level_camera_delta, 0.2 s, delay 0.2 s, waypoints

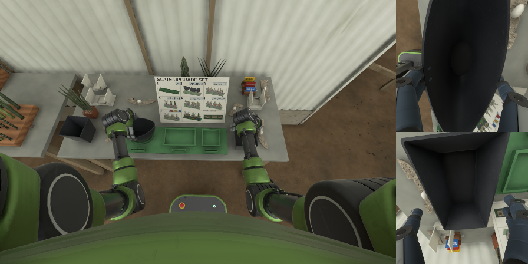R 274 872 439, 0 97 26, -100 0 2, 126, tips 0 -83 141, 12 82 142, -12 82 142. L -356 863 436, 0 100 1, 2 -1 100, 117, tips 0 70 146, 12 -65 147, -12 -65 147. Base. Camera 997, 0 90 43, 100 0 0

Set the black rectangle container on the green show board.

R500526500500500500500t500500500i500500500m500500500 L500514500500500500486t500480504i500522503m500522503 B500500500
